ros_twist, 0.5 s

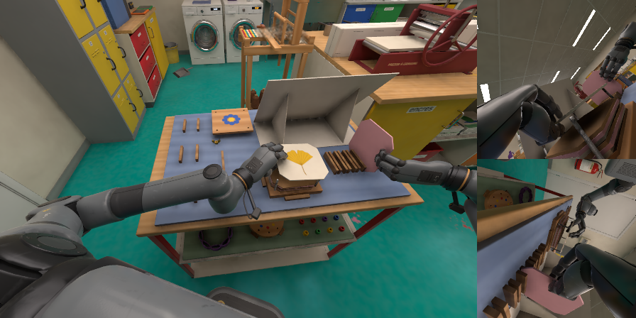R 614 -293 99, 85 39 -34, -42 91 0, 1, tips 17 37 124, 24 55 126, 6 54 125, -13 54 122. L 524 14 92, 75 -39 -54, -45 30 -84, 9, tips 17 -34 123, 25 -60 125, 6 -59 124, -13 -55 120. Base. Head 17 48. Camera 126 24 518, 64 20 -74, 30 -95 0

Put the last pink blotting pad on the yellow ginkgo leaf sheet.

right_twist: {linear: {x: -0.023, y: 0.017, z: 0.094}, angular: {x: 0.39, y: 0.19, z: -0.02}}
right_gripper: {position: 0.000}
right_thumb: {thumb_x: 0.010, thumb_y: 0.063, thumb_z: -0.038}
right_index: {index_x: -0.004, index_y: -0.036, index_z: -0.019}
right_middle: {middle_x: 0.000, middle_y: -0.015, middle_z: -0.011}
right_ring: {ring_x: 0.002, ring_y: -0.009, ring_z: -0.005}
left_twist: {linear: {x: -0.015, y: 0.037, z: -0.017}, angular: {x: -0.06, y: 0.08, z: 0.04}}
left_gripper: {position: 0.021}
left_thumb: {thumb_x: 0.000, thumb_y: 0.004, thumb_z: 0.000}
left_index: {index_x: 0.000, index_y: -0.003, index_z: 0.000}
left_middle: {middle_x: 0.000, middle_y: -0.005, middle_z: 0.002}
left_ring: {ring_x: -0.002, ring_y: -0.011, ring_z: 0.002}
cmd_vel: {linear: {x: 0.000, y: 0.000}, angular: {z: 0.000}}
head: {pan: 0.00, tilt: 0.00}
